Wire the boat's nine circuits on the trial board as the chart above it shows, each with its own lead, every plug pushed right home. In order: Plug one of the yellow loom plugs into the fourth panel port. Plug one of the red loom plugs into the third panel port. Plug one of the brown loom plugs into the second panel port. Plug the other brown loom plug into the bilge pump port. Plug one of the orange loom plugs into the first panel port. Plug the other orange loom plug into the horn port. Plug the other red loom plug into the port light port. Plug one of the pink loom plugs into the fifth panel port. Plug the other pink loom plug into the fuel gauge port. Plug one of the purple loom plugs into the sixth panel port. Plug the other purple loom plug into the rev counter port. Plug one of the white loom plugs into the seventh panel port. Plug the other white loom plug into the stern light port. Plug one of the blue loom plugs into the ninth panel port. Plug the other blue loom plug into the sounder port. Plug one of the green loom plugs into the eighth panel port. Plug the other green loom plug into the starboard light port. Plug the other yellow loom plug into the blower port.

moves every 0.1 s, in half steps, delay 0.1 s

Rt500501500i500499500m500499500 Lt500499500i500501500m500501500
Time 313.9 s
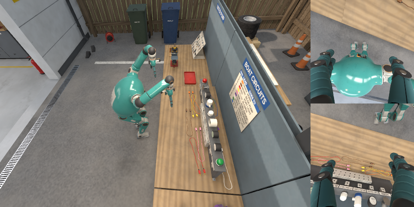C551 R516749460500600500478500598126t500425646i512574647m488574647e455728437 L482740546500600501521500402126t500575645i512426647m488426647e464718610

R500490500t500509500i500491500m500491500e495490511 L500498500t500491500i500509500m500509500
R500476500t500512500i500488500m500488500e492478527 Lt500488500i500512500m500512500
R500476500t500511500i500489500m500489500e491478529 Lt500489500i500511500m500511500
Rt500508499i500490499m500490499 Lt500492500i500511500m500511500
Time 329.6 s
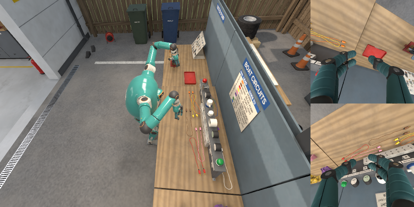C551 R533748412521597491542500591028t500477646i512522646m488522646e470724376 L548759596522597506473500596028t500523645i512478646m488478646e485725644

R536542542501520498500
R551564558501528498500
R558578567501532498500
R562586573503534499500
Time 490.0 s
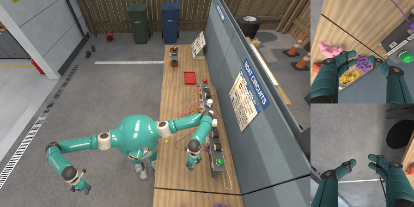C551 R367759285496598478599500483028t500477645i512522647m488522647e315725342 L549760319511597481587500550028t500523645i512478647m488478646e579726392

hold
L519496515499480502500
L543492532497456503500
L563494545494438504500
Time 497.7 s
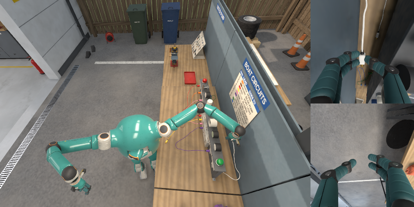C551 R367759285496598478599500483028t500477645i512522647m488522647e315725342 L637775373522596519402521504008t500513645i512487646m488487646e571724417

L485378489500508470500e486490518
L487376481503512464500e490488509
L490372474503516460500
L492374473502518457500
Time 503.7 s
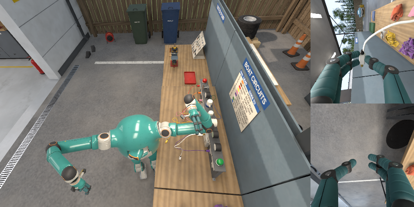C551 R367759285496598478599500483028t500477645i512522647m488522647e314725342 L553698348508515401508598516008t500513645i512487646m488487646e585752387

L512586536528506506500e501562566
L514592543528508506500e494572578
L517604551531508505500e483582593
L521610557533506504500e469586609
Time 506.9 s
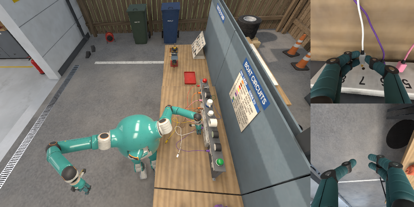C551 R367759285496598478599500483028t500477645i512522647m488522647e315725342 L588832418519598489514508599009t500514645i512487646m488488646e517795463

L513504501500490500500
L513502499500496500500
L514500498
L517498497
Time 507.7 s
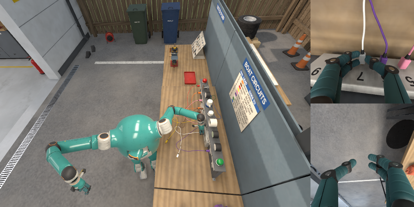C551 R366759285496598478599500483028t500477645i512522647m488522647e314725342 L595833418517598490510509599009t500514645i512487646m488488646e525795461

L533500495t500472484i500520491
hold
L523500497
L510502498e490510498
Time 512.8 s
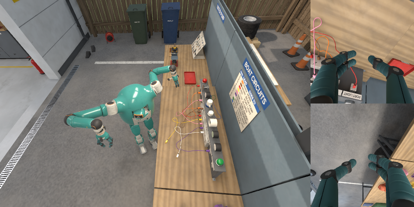C551 R390759359503598478599500513028t500477645i512522647m488522647e323725399 L543794548521598496480508598028t500523645i512478647m488478646e476775582

hold
hold
hold
L507516470489508504500
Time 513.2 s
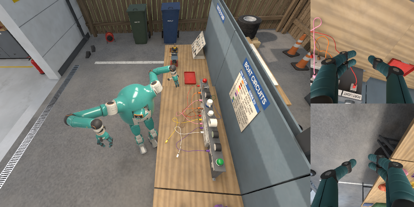C551 R390759359503598478599500513028t500477645i512522647m488522647e323725399 L543794549521598496480508598028t500523645i512478647m488478646e476775582

L514534443479516508500
L522554420470522513500e543540491
L525566408465526515500e543536491
L524570397463528514500
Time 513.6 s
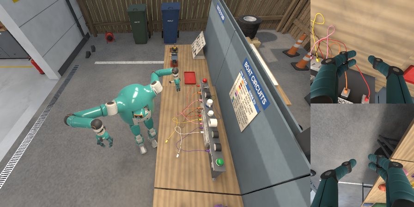C551 R390759359503598478599500513028t500477645i512522647m488522647e323725399 L548804532511596473493527596028t500523645i512478647m488478646e484782580

L522564392463530514500
L517550383465532515500e567544477
L510534375466534513500e571528479
L502518372466534511500e577534469
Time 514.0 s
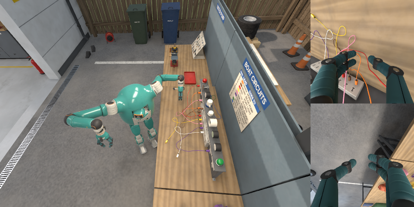C551 R390759359503598478599500513028t500477645i512522647m488522647e323725399 L551815506492585449511552585028t500523645i512478647m488478646e499792575

L495504373469532510500e585542452
L491500371472532509500e583546445
L487504372474534508500e581548435
L481514371474534508500e574552423
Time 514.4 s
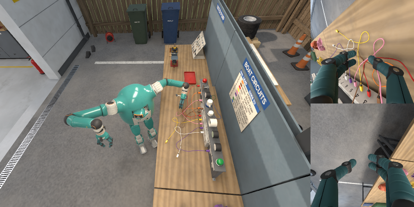C551 R390759359503598478599500513028t500477645i512522647m488522647e323725399 L549816478471571436526570567028t500523645i512478647m488478646e518802564

L475522375476534505500
L467532378479534504500
L463538381481534503500
L458538383482534501500
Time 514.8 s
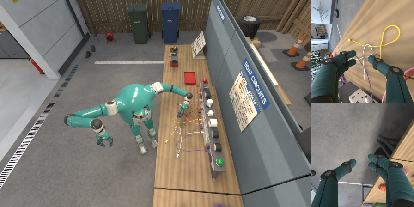C551 R390759359503598478599500513028t500477645i512522647m488522647e323725399 L542822450451559436538580546028t500523645i512478647m488478646e530812545

L452532382483536499500
L446522384485536495500e532536387
L441512386485538494500
L432502387487540490500
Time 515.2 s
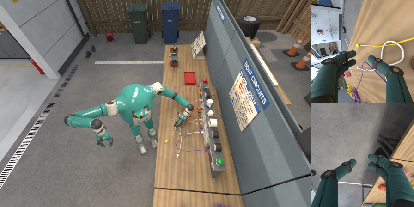C551 R390759359503598478599500513028t500477645i512522647m488522647e323725399 L530827425436554445550583523028t500523645i512478647m488478646e538819521

L428496387487542485500
L426496391488544482500
L425496392489546475500
L430500392489548465500e505468347
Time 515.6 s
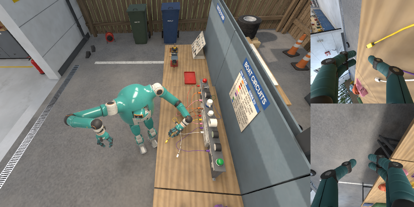C551 R390759359503597478599500513028t500477645i512522647m488522647e323725399 L514827401428559464565576496028t500523645i512478647m488478646e544818491

L440506393490550454500e497452343
L473508403492546444500
L509510412493540438500
L555502420493532436500
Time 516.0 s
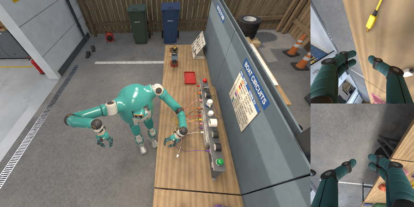C551 R390759359503598478599500513028t500477645i512522647m488522647e323724399 L508829380447583483582545466028t500523645i512478647m488478646e545804461

L584496428493522438500
L590498439491516446500
L579508454493510457500
L548526475496504474500
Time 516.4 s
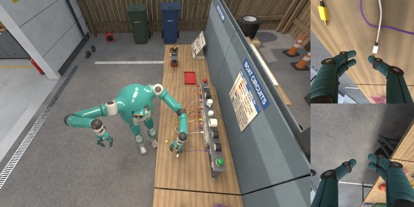C551 R390759359503598478599500513028t500477645i512522647m488522647e323724399 L527830367482597485587509452028t500523645i512478647m488478646e546791449

L517536490
L503528499499500497500
L500510500
hold
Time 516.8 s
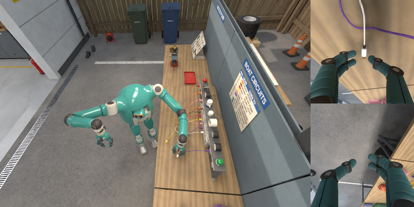C551 R390759359503598478599500513028t500477645i512522647m488522647e323725399 L529835366486598484587504452028t500523645i512478647m488478646e546791449

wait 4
L501500498
hold
hold
hold
L500518500500498500500t500498500i500502500m500501500
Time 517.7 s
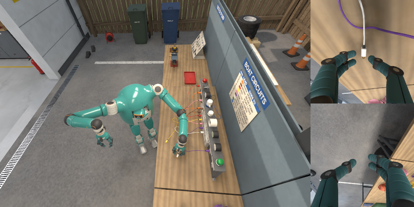C551 R390759359503598478599500513028t500477645i512522647m488522647e323725399 L529835365486598484588504452028t500523645i512478647m488478646e545791448

L503536499500496500500t500490497i500508498m500507498
L503540499t500497499i500502499m500501500
L503532499497498501500t500490496i500508497m500508498
L500528500t500504501i500498501m500499501
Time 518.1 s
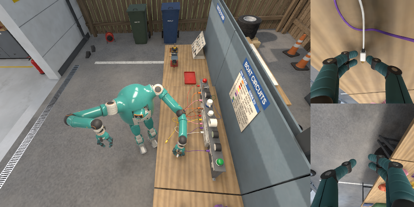C551 R390759359503598478599500513028t500477645i512522647m488522647e323724399 L530842365487598484588504453018t500517644i512482645m488481645e544794449

L500520500500500500500t500504502
L500510500t500507503
L500512500t500504502i500495503
Lt500505502
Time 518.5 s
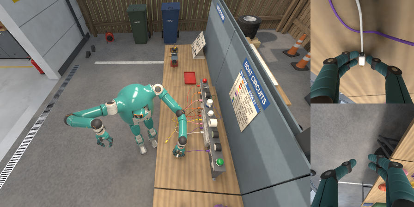C551 R390759360503598478599500513028t500477645i512522647m488522647e323724399 L530844365487598483588504454018t500517644i512484645m488481646e544795450

Li500494503
L500512500t500500502i500498503m500503501
L500510500t500498501i500501502m500504500
L500508500t500497501m500505500
L500508500t500496500i500503501m500505500
Lt500495500i500503501m500505500
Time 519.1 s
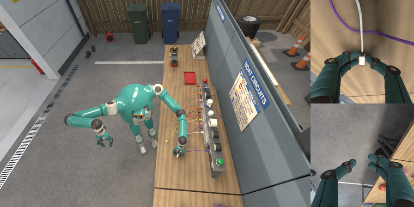C551 R390759360503598478599500513028t500477645i512522647m488522647e323725399 L530844365487598483588504454014t500516645i512485646m488485647e544795449

Lt500499500i500504501m500505500
Lt500495498i500503499m500504498
Lt500484492i500511495m500512494
L502502501500498500500t500473485i500518491m500519490
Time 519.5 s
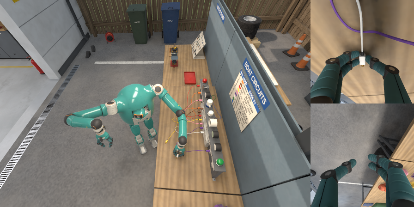C551 R390759360503598478599500513028t500477645i512522647m488522647e323725399 L530844365486598484588505454011t500515646i512486646m488487647e544795449

L503474503500494500500t500472484i500520491m500521490
L509440510500486500500t500474485
L520416533498468499500t500479490i500516494m500517493
L535412559499452502500t500482492i500514495m500515494
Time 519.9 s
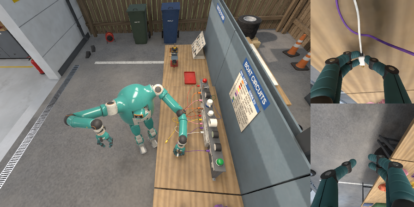C551 R390759359503597478599500513028t500477645i512522647m488522647e323725399 L531835367488598482592504461008t500512644i512486645m488488646e548792452

L546416573501444503500t500481491i500515494m500516493
L552416580501438503500t500478489i500517493m500518492e563460565
L552420584501436503500t500476486i500519491m500520490e571436576
L553426587501436503500t500475486i500520491m500521490e568418583
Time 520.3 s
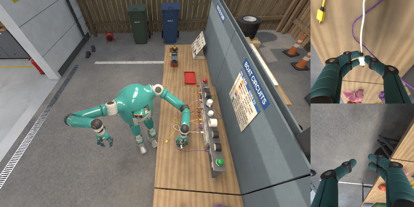C551 R390759359503598478599500513028t500477645i512522647m488522647e323725399 L541817383496597478600505503008t500512645i512486646m488487646e561785467

L557436593501436503500e556424591
L561452599503436503500t500475486e541446595
L566474604503436503500
L567490604501436503500
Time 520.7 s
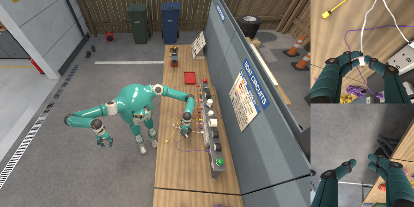C551 R390759359503598478599500513028t500477645i512522647m488522647e323725399 L554805403505597478587507549008t500512644i512486645m488487646e570773488

L567498604499438502500
L568500607499438502500
L567500604499438502500t500477488i500519492m500519491
L565500595500440500500t500483491i500514494m500515493e487456593
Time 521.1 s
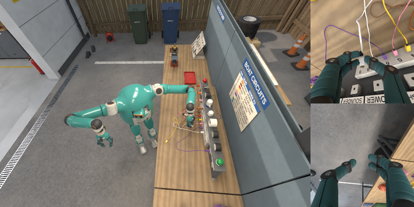C551 R390759359503597478599500513028t500477645i512522647m488522647e323725399 L569804427513597481555509583008t500512644i512486645m488487646e570764513

L565500579500448500500e485466574
L563502561500460500500t500481491i500515494m500516493
L555504533502474501500t500482491i500514494m500515493
L546504510502486501500
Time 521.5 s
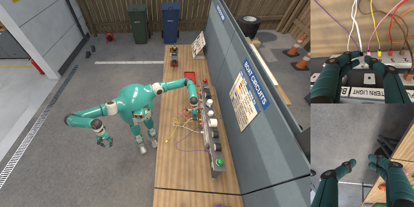C551 R390759359503597478599500513028t500477645i512522647m488522647e323724399 L583804443518597486522509597008t500513644i512486646m488488646e567759524

L527502499
hold
hold
hold
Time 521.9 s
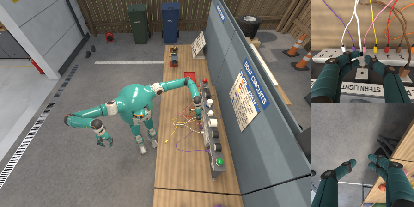C551 R390759359503598478599500513028t500477645i512522647m488522647e323724399 L588805443518598488518509598008t500513644i512486646m488488646e568759524

L508500497501502498500
L516498494501506498500
L522496495
L523498497
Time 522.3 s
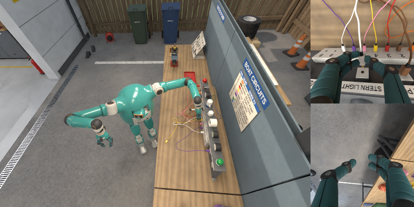C551 R390759359503598478599500513028t500477645i512522647m488522647e323724399 L590804442519597487521509597008t500513644i512486646m488488646e568759523

L522500499
L521500498
L526500496
L534500498
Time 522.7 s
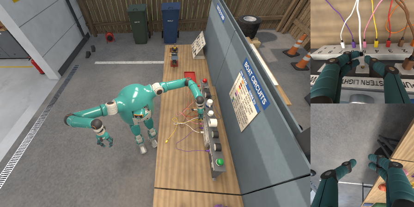C551 R390759359503597478599500513028t500477645i512522647m488522647e323724399 L594804442518597487521509597008t500513644i512486646m488488646e568759521

L537500497t500480490i500517493m500517493
L537500497t500478488i500520491m500519492
L529500498t500474485m500521490
L527500499497498497500
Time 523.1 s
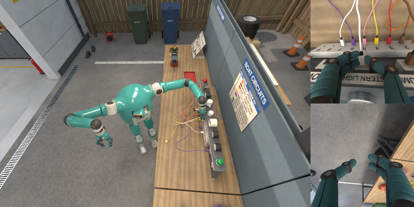C551 R389759360503597478599500513028t500477645i512522647m488522647e323724399 L597804442517598488522508597008t500512644i512486646m488488646e569760520

L515500500
L503500499i500521491
L496500500
L493500501
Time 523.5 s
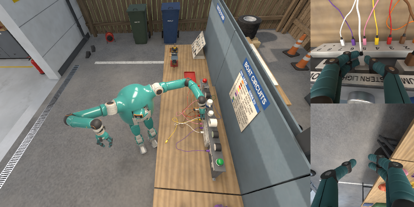C551 R390759359503597478599500513028t500477645i512522647m488522647e323724399 L597804442518597487521509597008t500512644i512486646m488488646e568759521

L498500499
L504500500t500480490i500516494m500517493
L504500500t500482491i500513495m500515494
Lt500481490i500515494m500516493
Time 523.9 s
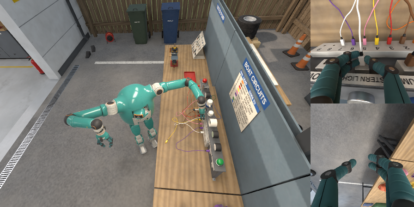C551 R390759359503598478599500513028t500477645i512522647m488522647e323724399 L597804442518597487521509597008t500512644i512486646m488487646e568759521

Lt500478489i500517493m500518492
Lt500476486i500519491m500520490
Lt500480490i500516494m500516493
Lt500493497i500505498m500506498
L500500500t500501500i500499500m500499500
Lt500502500i500498500m500498500
L497492501t500503500i500497500m500497500
L484464506503504499500t500504500i500496500m500496500
